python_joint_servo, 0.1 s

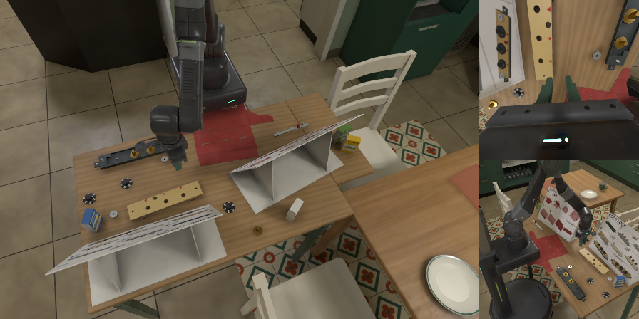R joints 24 40 99 -1 41 58, 431 -236 942, -1 -1 -100, -99 -16 1, 24. Torso joints 528. Base. Camera 967 -253 1770, -49 23 -84, 36 93 4
arm.servo_j([0.411, 0.694, 1.737, -0.017, 0.716, 1.009])
arm.gripper.move(0.024)
torso.move(0.528)
base.move(0.000, 0.000, 0.000)

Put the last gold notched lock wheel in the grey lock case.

arm.servo_j([0.309, 0.690, 1.665, -0.005, 0.784, 1.190])
